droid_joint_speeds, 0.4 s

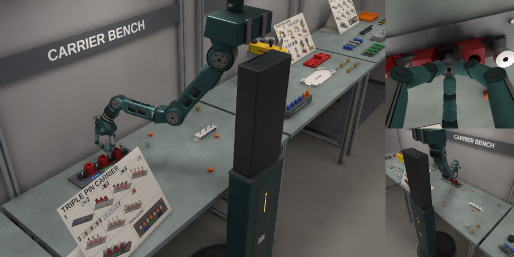R joints -27 29 72 18 -65 153, 526 266 86, -1 0 -100, -61 -79 1, 14, tips 0 -16 152, 12 7 152, -13 8 153. Torso joints 831. Base. Camera -882 1165 1174, 59 -62 -52, -73 -69 -1

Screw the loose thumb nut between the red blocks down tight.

[0.14, 0.17, -0.22, 0.72, -0.49, -1.34, 0.91, 0.000, 0.000, 0.000, 0.002, 0.000, 0.000, 0.000, 0.000, 0.000, 0.000, 0.000, 0.000, 0.000]
